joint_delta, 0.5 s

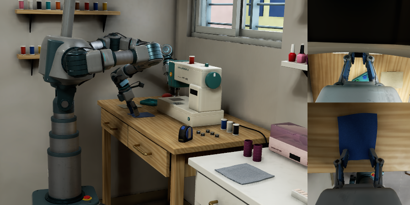R joints 104 -7 -113 109 -115 73 -65, 383 124 20, 40 6 -91, 15 -99 0, 53. L joints 107 41 -108 73 123 -67 -59, 625 217 127, 5 -43 -90, -99 -14 1, 18. Torso joints 261. Camera -165 -2113 556, 27 94 -20, 96 -28 2

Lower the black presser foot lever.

R566523575534581539474501 L502502501502501499499482
